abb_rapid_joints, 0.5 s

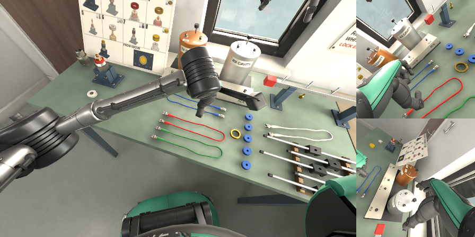R joints 129 71 -93 79 116 -81 -34, 562 -379 282, 1 1 -100, 70 71 1, 96, tips 15 -12 123, 21 106 124, 4 106 125, -13 107 122, -28 104 102. L joints 74 6 -71 109 34 -90 49, 424 -160 81, 1 1 -100, -79 61 0, 29, tips 16 -16 107, 16 -77 107, 6 -44 74, -10 -40 66, -21 -39 59. Torso joints 155. Base. Camera 182 -15 419, 52 -13 -84, -17 -98 4
T_ROB_R: MoveAbsJ [128.9,70.5,-92.8,79.5,115.7,-80.6,-33.5], vmax, fine, tool0;
T_ROB_R: g_MoveTo 96.0;
T_ROB_R: Set_thumb [15.0,-12.0,123.1];
T_ROB_R: Set_index [21.1,105.6,124.2];
T_ROB_R: Set_middle [3.9,106.2,125.3];
T_ROB_R: Set_ring [-12.5,106.7,121.6];
T_ROB_R: Set_little [-28.2,104.4,102.2];
T_ROB_L: MoveAbsJ [73.8,5.7,-71.1,109.1,34.1,-90.0,48.9], vmax, fine, tool0;
T_ROB_L: g_MoveTo 29.1;
T_ROB_L: Set_thumb [15.7,-16.2,106.8];
T_ROB_L: Set_index [16.2,-77.0,107.0];
T_ROB_L: Set_middle [6.3,-43.6,74.0];
T_ROB_L: Set_ring [-9.7,-39.9,66.0];
T_ROB_L: Set_little [-21.0,-39.4,59.1];
Set_torso [154.5];
Set_base [0.0,0.0,0.0];

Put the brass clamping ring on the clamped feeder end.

T_ROB_R: MoveAbsJ [128.8,70.6,-92.9,79.5,115.7,-80.5,-33.6], vmax, fine, tool0;
T_ROB_L: MoveAbsJ [81.7,-10.8,-85.6,98.7,34.2,-88.3,68.9], vmax, fine, tool0;
T_ROB_L: g_MoveTo 29.3;
T_ROB_L: Set_thumb [15.3,-16.3,106.6];
T_ROB_L: Set_middle [6.3,-43.6,74.1];
T_ROB_L: Set_ring [-9.7,-40.0,65.6];
T_ROB_L: Set_little [-20.8,-39.4,59.3];
Set_base [0.0,-0.1,0.0];
